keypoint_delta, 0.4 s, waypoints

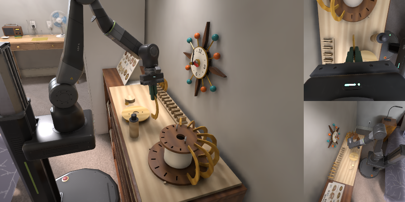R 26 458 840, 13 96 -26, -89 1 -45, 5. Base. Camera 655, 2 49 87, 100 -4 0

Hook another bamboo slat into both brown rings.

R513503357473500482477499501 B500500500
